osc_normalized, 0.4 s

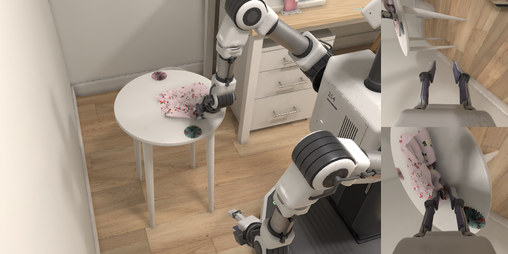R 447 -378 649, 14 -60 -79, -18 77 -62, 23. L 483 91 621, 7 -78 -62, -14 61 -78, 40. Camera 813 688 1662, -21 -69 -70, -96 29 0

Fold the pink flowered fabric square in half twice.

[-0.031, 0.051, 0.169, 0.042, 0.006, 0.002, 0.45, 0.000, 0.000, 0.000, 0.000, 0.000, 0.000, 0.17]
